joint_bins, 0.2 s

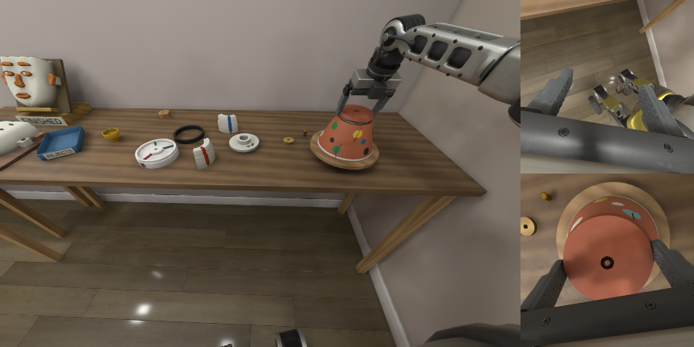R joints 102 47 -98 56 -89 80 21, 606 -411 173, 27 -5 -96, -20 -98 -1, 102. L joints 128 74 -62 122 -44 101 29, 255 222 400, 30 -44 -85, -66 -74 14, 80. Torso joints 411. Base. Head -10 44. Camera 121 -14 428, 71 -13 -69, -17 -98 0

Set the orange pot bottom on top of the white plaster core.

128 128 128 128 128 128 128 254 128 128 128 128 128 128 128 185 128 128 128 128 128 128
